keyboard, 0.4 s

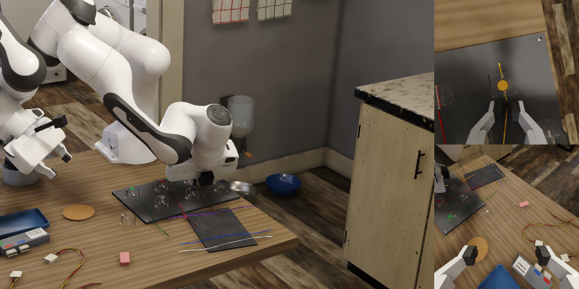R -352 751 1580, 75 64 -15, -19 -1 -98, 80. L -19 909 1843, -18 88 43, 92 0 38, 12. Camera 1823, 2 40 92, 100 -4 0

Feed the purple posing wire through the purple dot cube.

L> r2 z2
